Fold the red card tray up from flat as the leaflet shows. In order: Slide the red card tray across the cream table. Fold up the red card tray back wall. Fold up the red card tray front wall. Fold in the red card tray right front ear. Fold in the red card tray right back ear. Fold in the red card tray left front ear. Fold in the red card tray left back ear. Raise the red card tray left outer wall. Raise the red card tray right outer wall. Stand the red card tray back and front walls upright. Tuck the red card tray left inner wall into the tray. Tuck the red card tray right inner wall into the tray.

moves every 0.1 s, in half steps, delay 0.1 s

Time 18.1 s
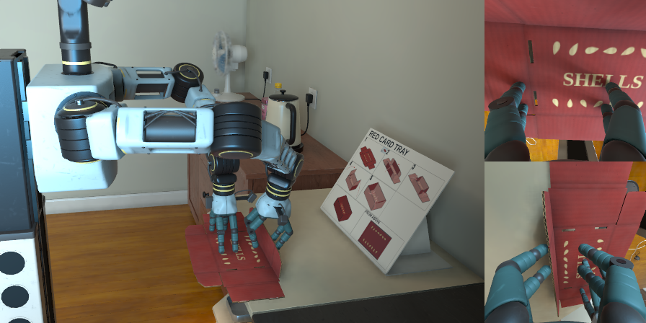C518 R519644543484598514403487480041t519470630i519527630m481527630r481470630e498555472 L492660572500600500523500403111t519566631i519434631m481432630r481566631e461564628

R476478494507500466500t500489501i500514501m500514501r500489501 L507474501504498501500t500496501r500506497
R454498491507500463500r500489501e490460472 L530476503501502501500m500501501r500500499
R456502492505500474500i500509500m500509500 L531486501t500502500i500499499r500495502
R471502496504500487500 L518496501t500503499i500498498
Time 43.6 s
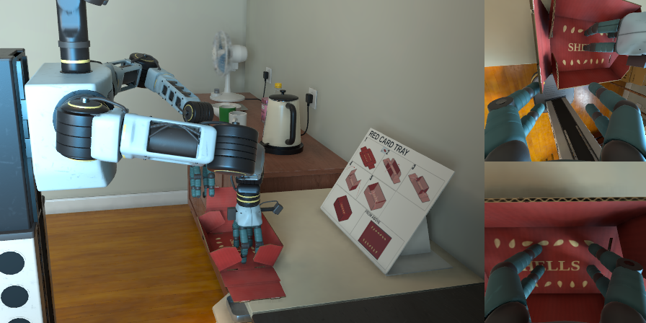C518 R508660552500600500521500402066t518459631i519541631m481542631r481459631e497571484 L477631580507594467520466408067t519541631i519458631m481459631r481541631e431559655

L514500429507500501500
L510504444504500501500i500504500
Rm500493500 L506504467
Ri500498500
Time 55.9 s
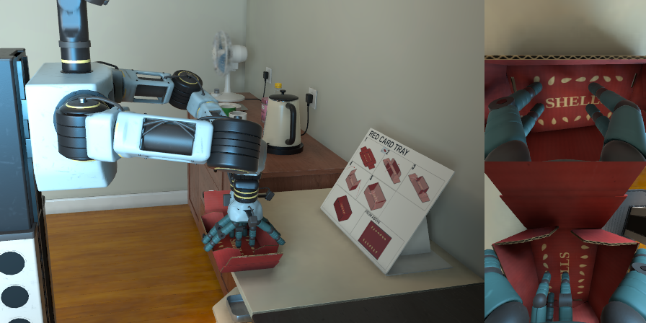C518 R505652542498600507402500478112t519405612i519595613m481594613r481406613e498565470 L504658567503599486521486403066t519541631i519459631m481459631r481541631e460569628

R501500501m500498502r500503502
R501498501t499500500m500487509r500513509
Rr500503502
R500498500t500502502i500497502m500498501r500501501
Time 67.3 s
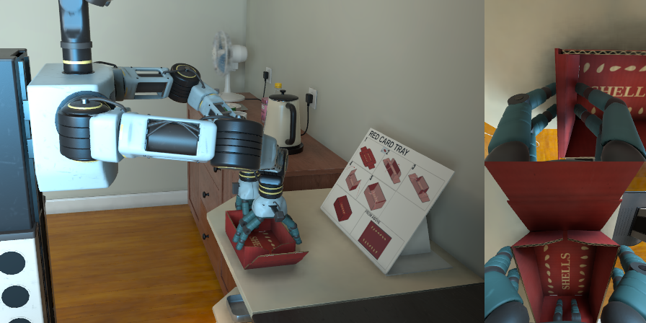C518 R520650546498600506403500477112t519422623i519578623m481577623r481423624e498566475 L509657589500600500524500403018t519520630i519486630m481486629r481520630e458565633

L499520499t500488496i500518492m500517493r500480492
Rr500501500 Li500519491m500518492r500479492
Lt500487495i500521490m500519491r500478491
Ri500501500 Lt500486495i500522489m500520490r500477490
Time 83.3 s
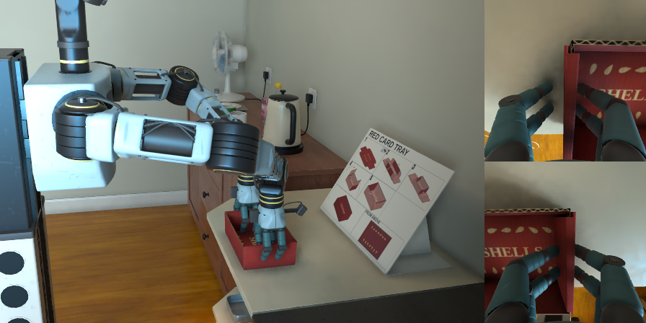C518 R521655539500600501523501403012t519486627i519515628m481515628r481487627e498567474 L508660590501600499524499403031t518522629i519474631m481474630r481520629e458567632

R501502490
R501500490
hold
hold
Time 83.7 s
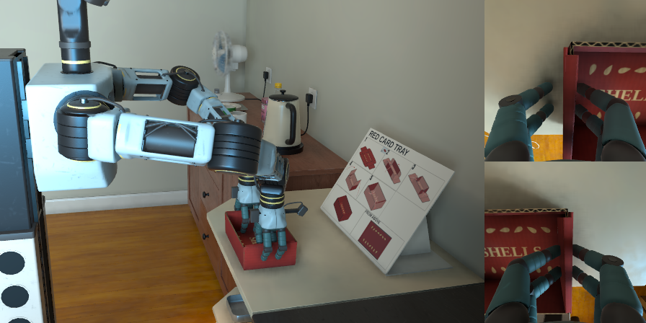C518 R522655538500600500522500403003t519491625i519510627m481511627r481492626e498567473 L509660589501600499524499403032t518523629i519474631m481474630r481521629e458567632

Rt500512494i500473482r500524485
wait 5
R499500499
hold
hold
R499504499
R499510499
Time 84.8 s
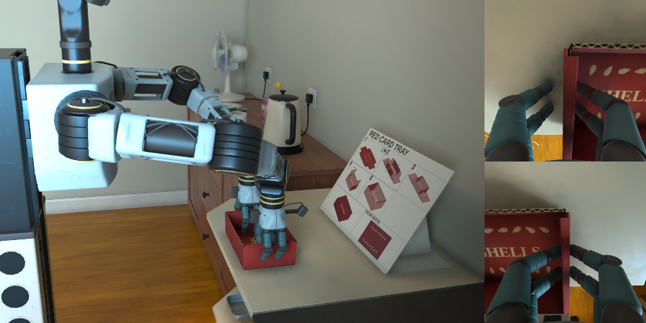C518 R522655538500600500522500403003t519491625i519510627m481511627r481491626e498567473 L509660589501600499524499403032t518523629i519474631m481474630r481521629e458566632

R499512499
R499514499
R499516499
hold
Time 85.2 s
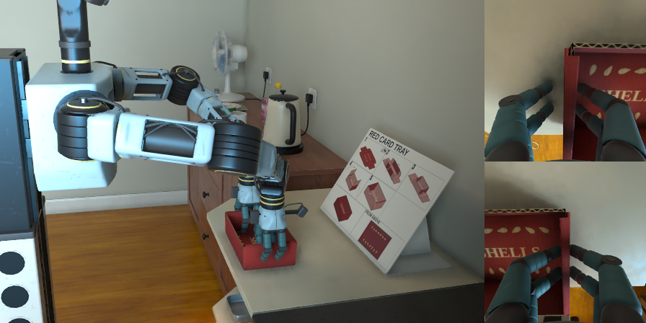C518 R522655538500600500522500402003t519491625i519510627m481510627r481491626e498567473 L509660589501600499524499403032t518523630i519474631m481474630r481521629e458567632

hold
R499514499
Rt500509496i500479488m500479488r500519489 L499508499
Rt500503499i500493497m500493497r500507497 L499490499
Rt500499500i500501500m500501500r500499500 L499464499
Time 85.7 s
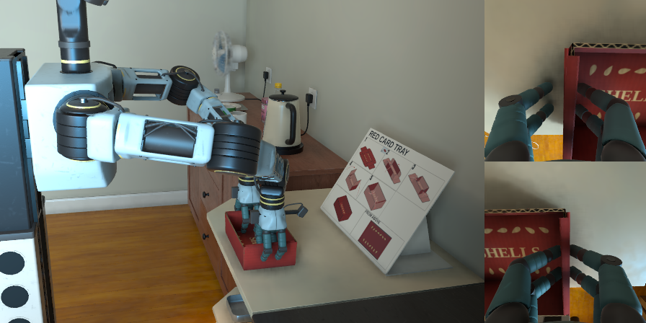C518 R522655538500600500522500403003t519491625i519510627m481511627r481491626e498567473 L509660589501600499524499403033t518523630i519474631m481474630r481521629e458567632

Rt500497500i500503500m500503500r500497500 L503420497
Rt500495500i500505500m500505500r500495500 L503390497501502501500t500502501i500498501m500498501r500503501
Rt500488503i500512502m500512502r500488503 L499400504i500498500r500502500
Rt500486505i500513503m500512503r500485504 L495432514
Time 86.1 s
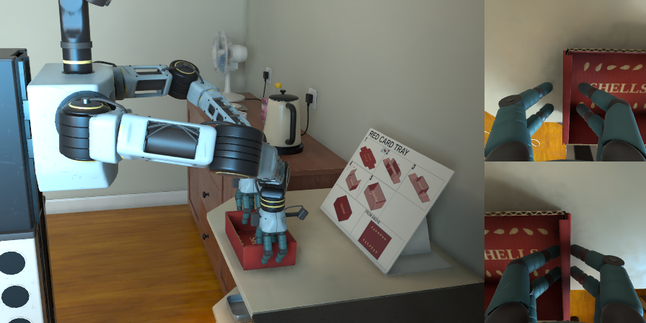C518 R522657538500600500522500403012t519486626i519514627m481515627r481487626e498568473 L510647589500600500523500403037t518527631i519473631m481474631r481526631e456559635

Rt500490504m500510503r500488504 L491470530
Rt500495503i500506502 L489492539
Rt500498501m500503501 L492502533
Rr500498501
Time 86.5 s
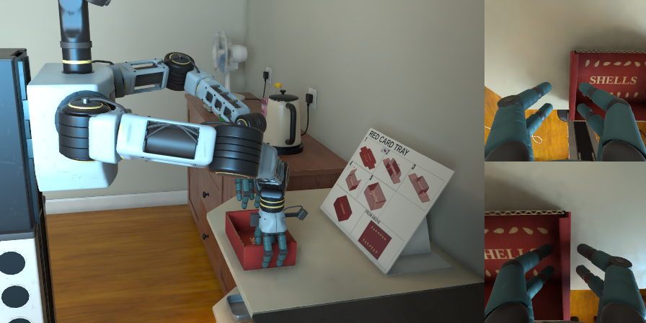C518 R522657538500600500523500403036t519474631i519526631m481526630r481474630e498568473 L508641594500600500523500403039t518528631i519472631m481472631r481527631e452557639

Rt500499500 L497500503
Ri500501500
Rm500501500
R499496499
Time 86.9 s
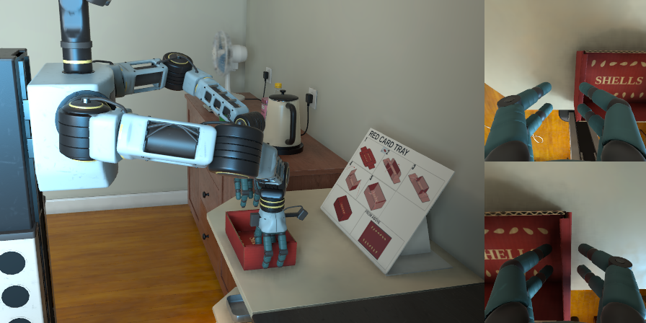C518 R522657538500600500523500403038t519473631i519527631m481526631r481473631e498568473 L508641596500600500523500403039t518528631i519472631m481472631r481527631e452557639

R497478500
R497456500 L496500499
R497434500
R497424500
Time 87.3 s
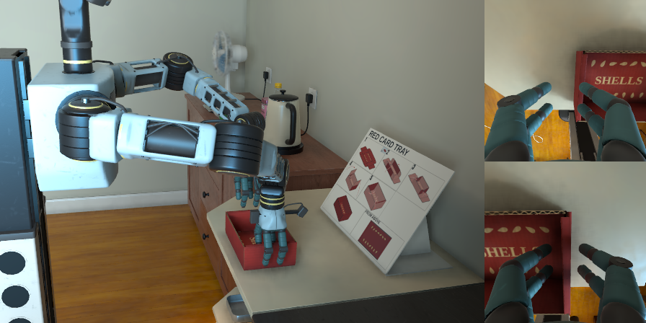C518 R522652538500600500523500403038t519473631i519527631m481527631r481473631e498565471 L508641596500600500523500403039t518528631i519472631m481472631r481527631e452557639

R498432493
R501450484
R506476467
R510494460 L499500499
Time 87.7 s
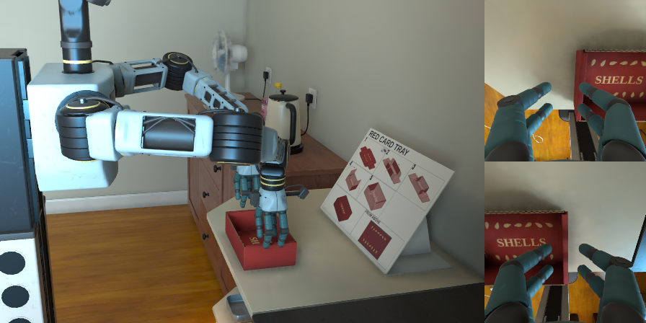C518 R522641537500600500523500403038t519473631i519527631m481527631r481473631e498560467 L508641596500600500523500403039t518528631i519472631m481472631r481527631e452557639

R506510467 L499506499
R502518483 L499514499
R500522494 L497520500
R499520499 L497520500
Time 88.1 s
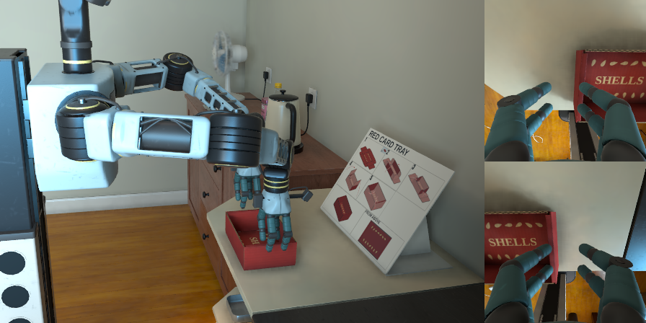C518 R523643532500600500523500403038t519473631i519527631m481527631r481473631e497561465 L508643595500600500523500403039t518528631i519472631m481472631r481527631e453558639

R499518499 L497518500
R497518497 L496520502
R498522496 L497524503
R498526496497498500500t500498501 L496526504503500500500r500501502
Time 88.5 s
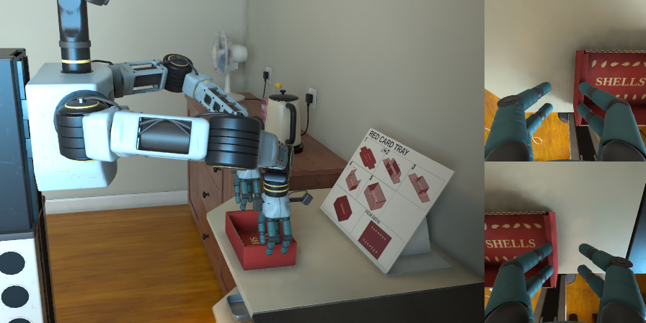C518 R523644532500600501522501403038t519474630i519527631m481527631r481473630e497562465 L508644595500600499523499403039t518527631i519472631m481472631r481527630e453559639

Rr500499501 L496524504
hold
Lr500502503
Rr500499502
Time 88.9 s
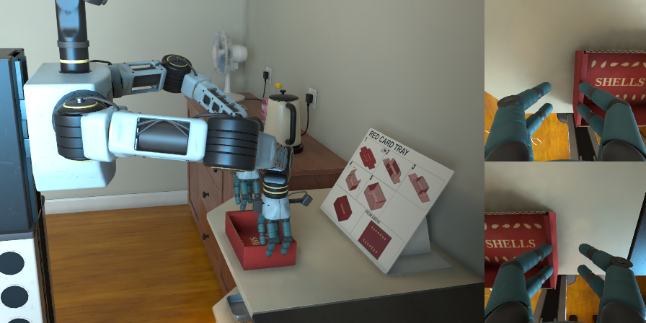C518 R523645532500600502523502403038t519473630i519527631m481527631r481473630e497562464 L508645595501600498524498403039t518527631i519472631m481472631r481527629e452559639

Lr500502504
R500518497t500491501i500507500m500507500r500492502 L497520503t500507500i500494500m500494500r500509504
R500500497t500476500i500519500m500519500r500477501e503490508 L497502503t500514499i500489500m500489499r500516503
R499478499t500464499i500525500m500525500r500465499 L499482501t500515499m500490500r500519503
R497458503t500465497r500464498 L499460499t500507500m500493500r500520502e499468499
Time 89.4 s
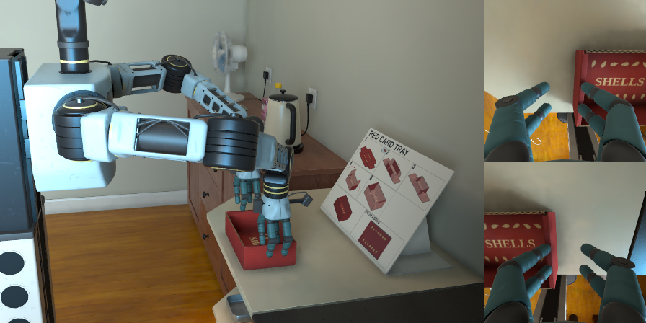C518 R523645531500600502523502403062t519460631i519538631m481537631r481465631e497561464 L508644596500600498524498403054t518536631i519466631m481466631r481530631e452559639

R494438497499500499500t500490499r500482498 L494438500t500501500r500508500
R487430469503500500500t500505501r500500499 L473428521499500499500t500498501r500498499
R483428438504500501500t500510502r500507501 L457428547496500499500t500498500r500494498
R481430417509500502500t500506501r500507501 L446430565493500499500r500495499
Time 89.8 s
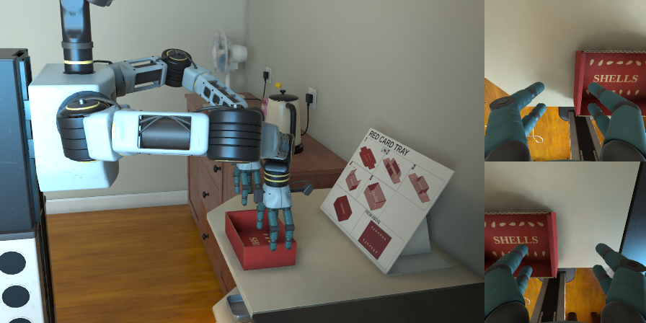C518 R522635529500600502523501403094t519443631i519553631m481552631r481441630e495556458 L506635597501600499523499403062t518540631i519462631m481462631r481543632e447552644

R482430410509500502500 L445430572491500498500
R480432409509500502500 L442430572490500499500
R481436415507500504500 L445434569490500499500
R485454440 L460456547
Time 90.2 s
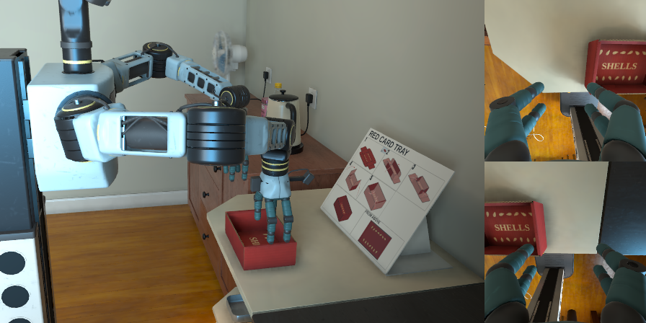C518 R519622514499600507523507403090t519447631i519553631m481553631r481446631e486552440 L496622610503600494523493403061t518539631i519462631m481462631r481539631e430550655

R493476469 L480478525
hold
hold
hold
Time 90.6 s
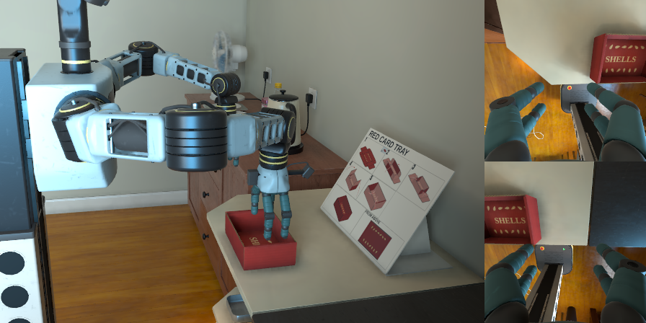C518 R518618508498600509523509403090t519447631i519553631m481553631r481446631e484552436 L493618614502600492523491403061t518539631i519462631m481462631r481539631e426550656

L496500499
hold
hold
hold
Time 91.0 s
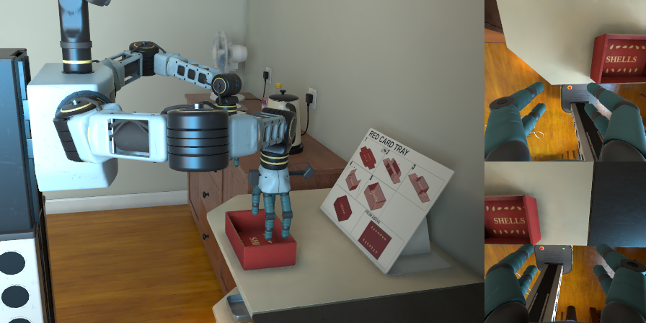C518 R518618508498600508523509403090t519447631i519553631m481553631r481446631e484552436 L493618614502600492523492403061t518539631i519462631m481462631r481539631e426550656

hold
hold
hold
hold
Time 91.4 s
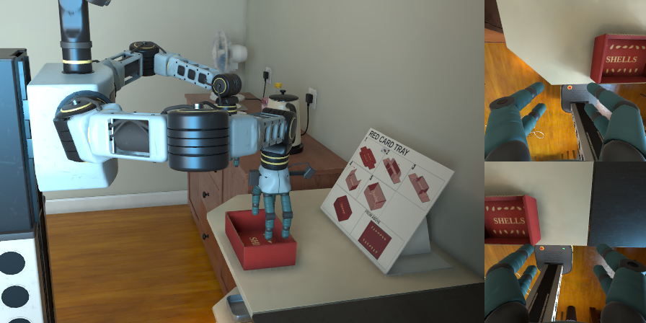C518 R518618508498600508523509403090t519447631i519553631m481553631r481446631e484552436 L493618614502600492523492403061t518539631i519462631m481462631r481539631e426550656

hold
hold
hold
hold
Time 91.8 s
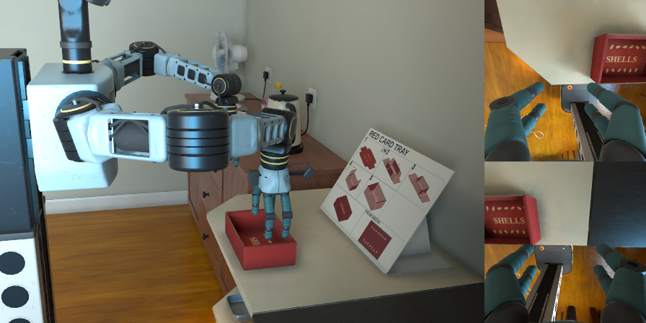C518 R518618508498600508523509403090t519447631i519553631m481553631r481446631e484552436 L493618614502600492523492403061t518539631i519462631m481462631r481539631e426550656

hold
hold
hold
hold
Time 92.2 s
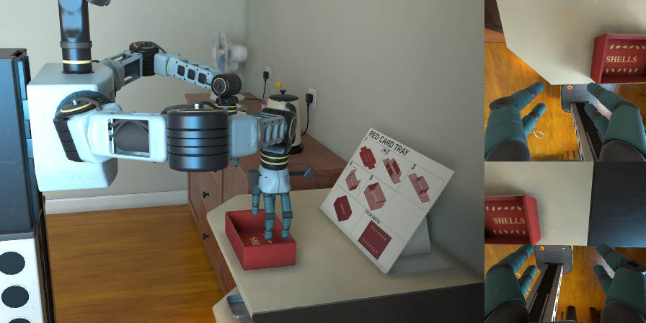C518 R518618508498600508523509403090t519447631i519553631m481553631r481446631e484552436 L493618614502600492523492403061t518539631i519462631m481462631r481539631e426550656

done
